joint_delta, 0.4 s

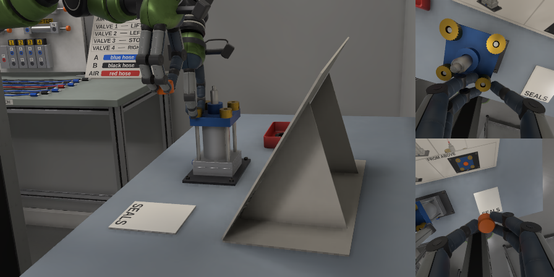R joints 6 9 103 38 -106 106, 519 -214 234, -1 -7 -100, -17 -98 7, 17, tips 0 -17 144, 12 17 146, -12 17 146. L joints -26 12 84 29 -75 125, 505 -36 145, -2 7 -100, 19 -98 -7, 15, tips 0 17 143, 12 -19 146, -12 -11 145. Torso joints 839. Base. Camera 836 -1017 387, -29 92 -28, 96 28 -5

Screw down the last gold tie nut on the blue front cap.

R500501498500500500485t500528486i500472486m500473487 L503504497503497494502t500500500i500500500m500497500 B500500500
